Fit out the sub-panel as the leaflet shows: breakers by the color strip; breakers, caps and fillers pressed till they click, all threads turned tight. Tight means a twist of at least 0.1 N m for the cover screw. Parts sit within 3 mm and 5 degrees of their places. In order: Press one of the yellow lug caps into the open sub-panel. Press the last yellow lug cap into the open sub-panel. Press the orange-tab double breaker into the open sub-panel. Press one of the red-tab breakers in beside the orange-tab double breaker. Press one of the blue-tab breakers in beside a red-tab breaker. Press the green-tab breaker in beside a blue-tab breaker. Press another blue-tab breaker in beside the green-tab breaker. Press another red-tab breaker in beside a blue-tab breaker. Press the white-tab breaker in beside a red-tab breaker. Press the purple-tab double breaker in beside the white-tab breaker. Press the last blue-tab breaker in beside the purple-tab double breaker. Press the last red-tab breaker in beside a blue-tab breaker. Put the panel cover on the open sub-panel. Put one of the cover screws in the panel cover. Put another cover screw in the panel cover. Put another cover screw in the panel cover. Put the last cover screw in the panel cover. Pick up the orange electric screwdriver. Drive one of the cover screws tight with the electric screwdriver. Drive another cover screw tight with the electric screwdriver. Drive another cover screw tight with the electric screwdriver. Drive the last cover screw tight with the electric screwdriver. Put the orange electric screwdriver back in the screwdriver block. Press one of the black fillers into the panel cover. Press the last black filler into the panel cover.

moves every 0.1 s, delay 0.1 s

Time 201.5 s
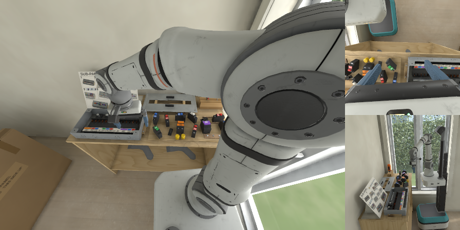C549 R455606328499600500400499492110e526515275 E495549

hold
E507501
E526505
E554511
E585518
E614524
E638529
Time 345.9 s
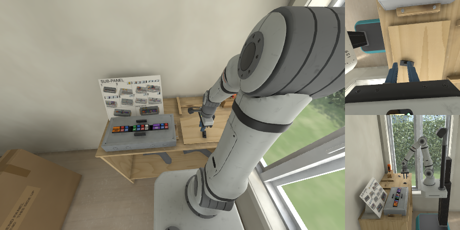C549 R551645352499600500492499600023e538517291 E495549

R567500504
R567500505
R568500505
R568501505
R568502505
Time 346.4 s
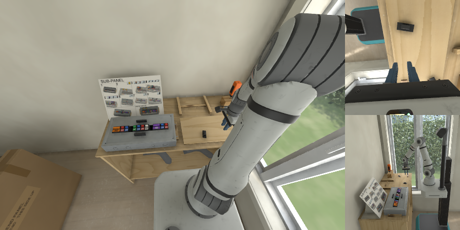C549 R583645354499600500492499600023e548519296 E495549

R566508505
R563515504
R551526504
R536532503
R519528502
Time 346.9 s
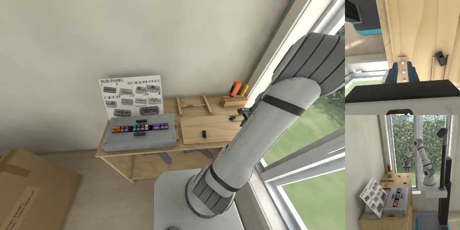C549 R613653355499600500492500600023e566527305 E495549

R508519501
R502509500
R500504500
hold
hold
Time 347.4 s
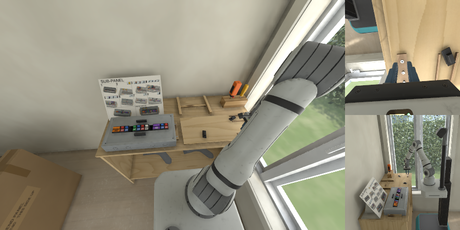C549 R616660355500600500492500600023e573532310 E495549

R500503500500500500495
R501507499
R502513499
R501516499
R500515500
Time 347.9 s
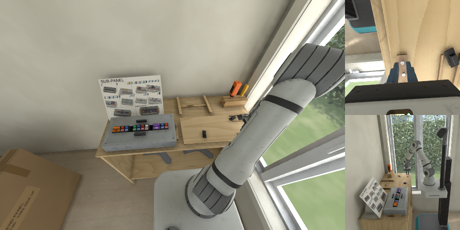C549 R617665355500600500492500600018e575534312 E495549

R500510500
R500505500
hold
hold
R500500500500500500482
hold
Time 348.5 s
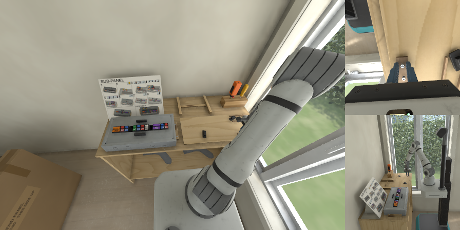C549 R617668355500600500492500600018e577536314 E495549

hold
hold
hold
hold
R500493500
R499485500
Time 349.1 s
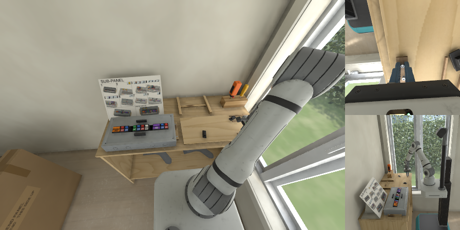C549 R617668355500600500492500600010e577536314 E495549

R491472499
R480465497
R462466495
R447474493
R437484493
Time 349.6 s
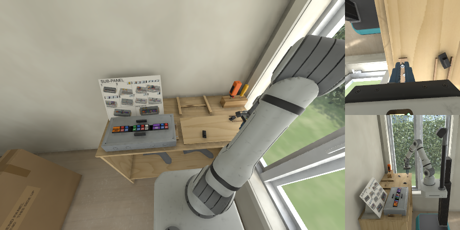C549 R608654354500600500492500600010e566527306 E495549

R434492492
R433498492
R433500492
R433500492
R433500492
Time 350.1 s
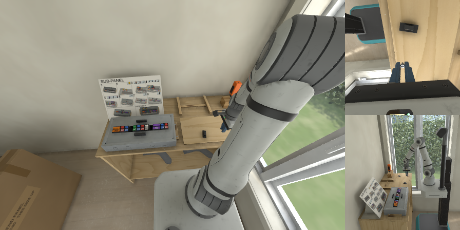C549 R574650351501600500492500600010e547519297 E495549

R433500493
R433501493
R433501492
R433500492500500501500
R433500493
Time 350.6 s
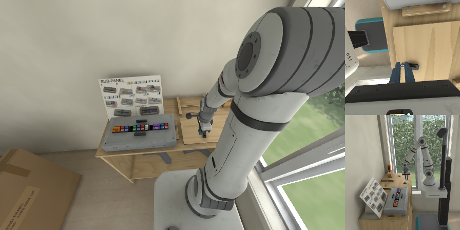C549 R538650347501600500492500600010e535517290 E495549

R433500494
R433501494
R433501493
R433500493
R432500494
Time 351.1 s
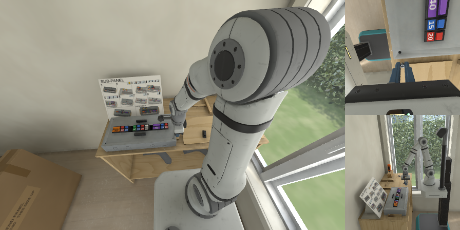C549 R500650343501600500492500600010e523518291 E495549

R432500494
R432500494500500500500
R432500493
R431501493
R431501494
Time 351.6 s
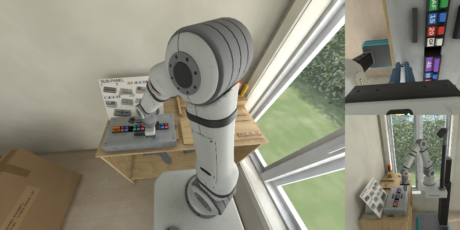C549 R464650339501600500492500600010e506522295 E495549

R432501494
R432500494
R431500493
R431501493
R432501494
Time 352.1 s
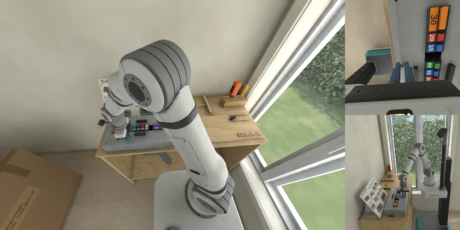C549 R432650336501600500492500600010e491529298 E495549

R439501495
R449501495
R464501496
R477500498
R489500499
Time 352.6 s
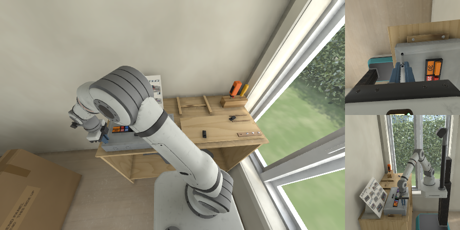C549 R403650333501600500492500600010e473541299 E495549

R497500500
hold
hold
hold
R498504500
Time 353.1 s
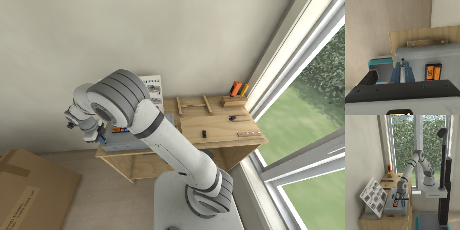C549 R401650333500600500492500600010e472541299 E495549

R497507500
R497509500
R499508500
R500508500
R500508500
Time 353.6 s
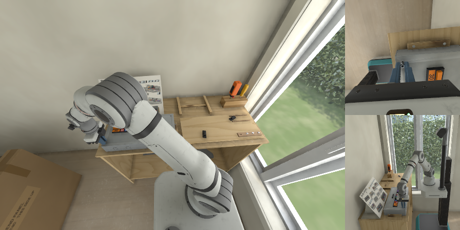C549 R400654333500600500492500600010e470544300 E495549

R500507500
R500506500
hold
hold
R500501500500500500510
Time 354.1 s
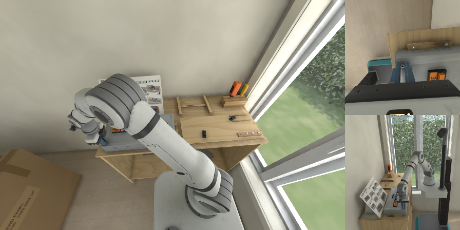C549 R399656333500600500492500600010e469544300 E495549

R500499500500500500511
hold
R500497500
R501493500
R504487500500500500503
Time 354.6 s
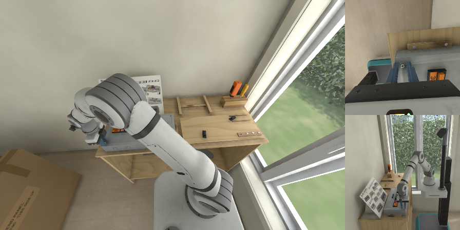C549 R400655333500600500492500600021e470544300 E495549

R518482501
R534482503
R551488506
R561495506
R566499506
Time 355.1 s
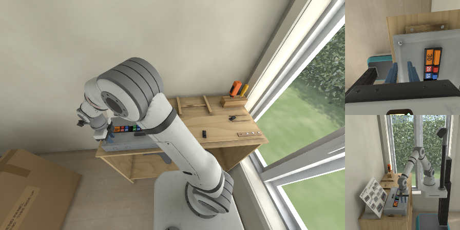C549 R416648335500600500492500600024e480535298 E495549

R567500506
R567500507
R566500507
R566500507
R567500506
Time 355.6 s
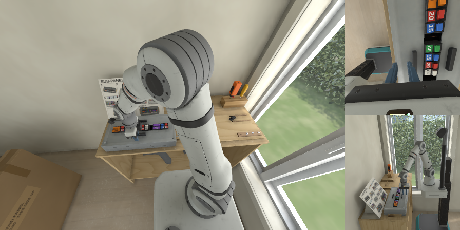C549 R455648339499600500492500600024e505523295 E495549

R567500506
R566500507
R566500507
R566500507
R566499507
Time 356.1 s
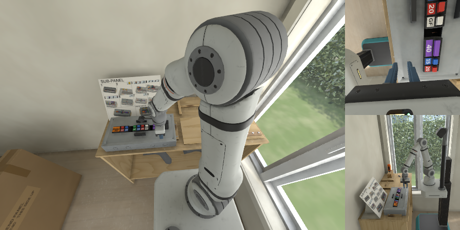C549 R486648342499600500492500600024e519518291 E495549

R566499507
R566500507
R566500508500500499500
R566500508
R566500508
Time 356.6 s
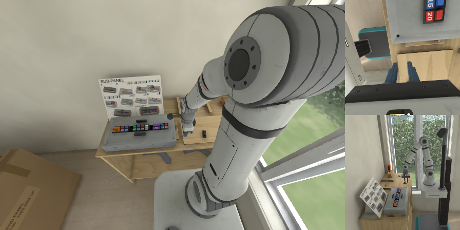C549 R521648345499600500492500600024e530516287 E495549

R567500508
R567500509
R567500508
R567499509500500499500
R567500509
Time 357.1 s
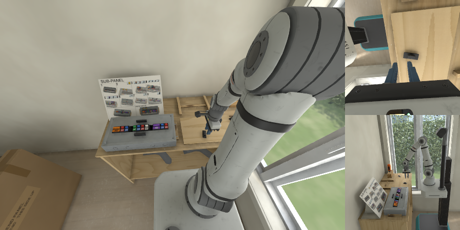C549 R556648348499600500492499600024e539517290 E495549

R567500509
R568500509
R568499508
R568500508
R568501509
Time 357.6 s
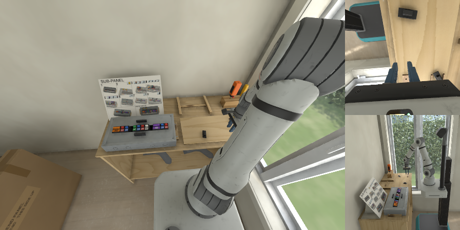C549 R592648352499600501492499600024e553521298 E495549

R568504509
R565508508
R554518507
R539526506
R522525504
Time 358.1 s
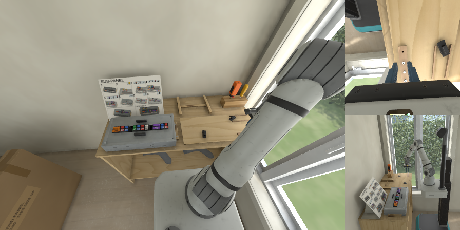C549 R623653355500600500492500600024e571530307 E495549

R510518502
R503509500
R501503500500500500500
hold
hold
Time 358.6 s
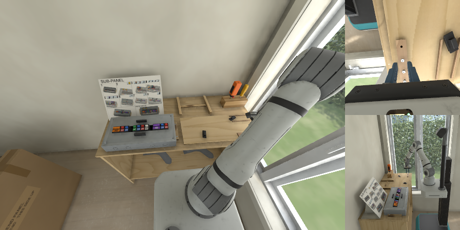C549 R627660356500600500492500600024e578535311 E495549

R500504500500500500494
R500508500
R500513500
R500516500
R500515500
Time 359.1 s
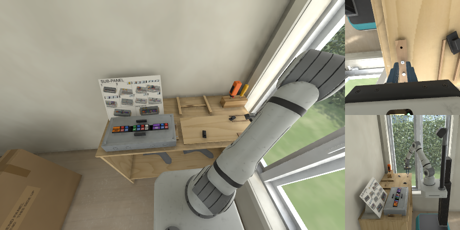C549 R627664356500600500492500600018e580536312 E495549

R500511500
R500505500
hold
hold
R500500500500500500482
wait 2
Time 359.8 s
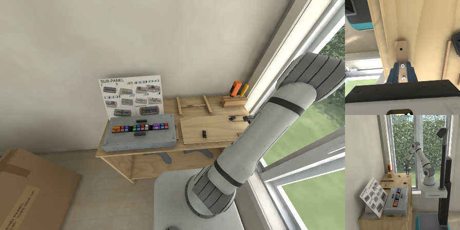C549 R627668356500600500492500600018e582539314 E495549

hold
hold
hold
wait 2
R500493500
R499485500
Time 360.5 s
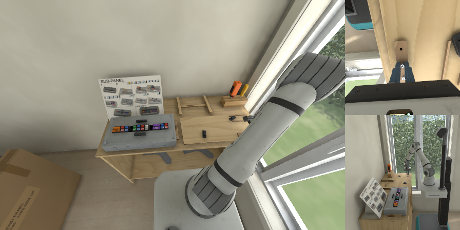C549 R627668356500600500492500600010e581538313 E495549

R494473500
R487463501
R472459502
R456462504
R444471505
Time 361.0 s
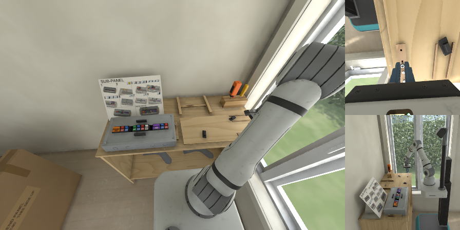C549 R621653356500600500492500600010e572531308 E495549

R439481505
R437490505
R436495505
R435498506
R435499506
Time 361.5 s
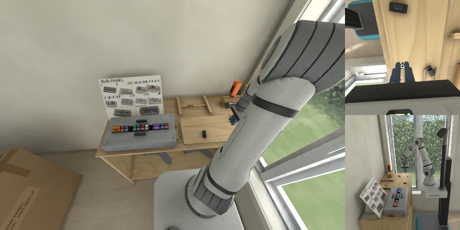C549 R589643359500600500492500600010e553522300 E495549

R435500506
R435501505
R435501506
R434500506
R434500506500500500500
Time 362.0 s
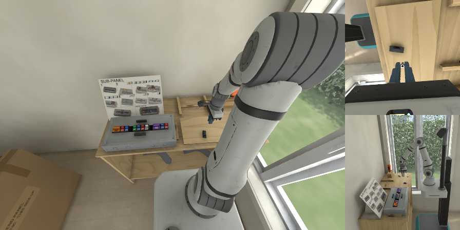C549 R555643363500600500492500600010e540519297 E495549

R435500506
R435501506
R435501507
R435500507
R434500507
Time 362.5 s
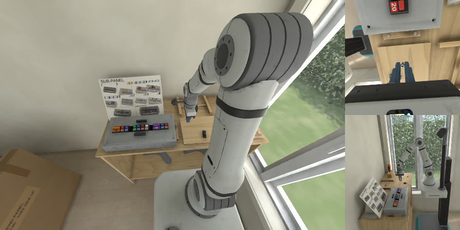C549 R520643366501600500492500600010e529519299 E495549

R434500507
R434501507
R434501507
R434501507
R434500507
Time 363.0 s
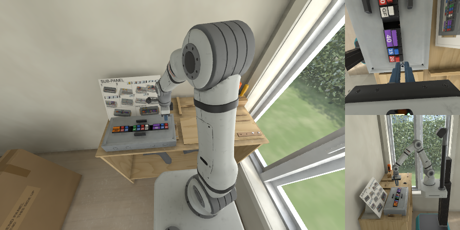C549 R486643369501600500492500600010e516523306 E495549

R434500507
R434501507
R433501507
R433501507
R434501507
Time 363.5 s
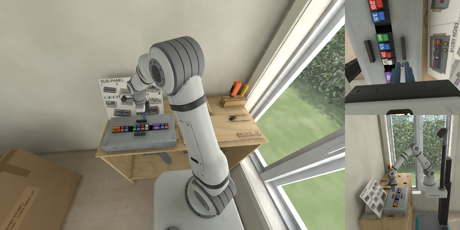C549 R451643373500600500492500600010e499531312 E495549

R434501507
R434500507
R434500507
R435502506
R444507505
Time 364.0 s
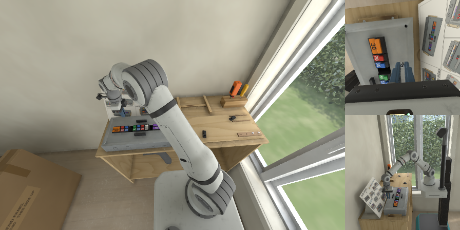C549 R417643376500600500492501600010e480546319 E495549

R456513505
R473515504
R488514502
R497508500
hold
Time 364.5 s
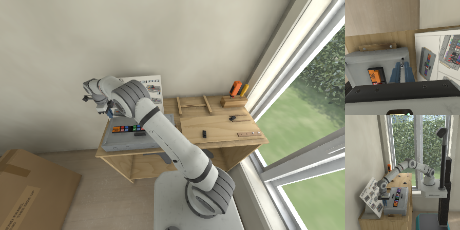C549 R397649378500600500492500600010e467562323 E495549

hold
R499504500
R499507500
R499509500
R499508500
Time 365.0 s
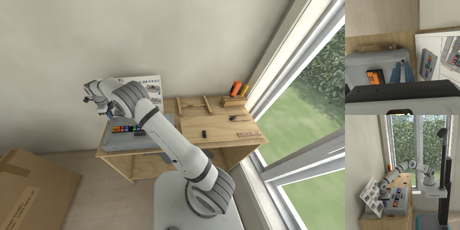C549 R397651378500600500492500600010e467563323 E495549

R500508500
R500508500
R500507500
R500506500
hold
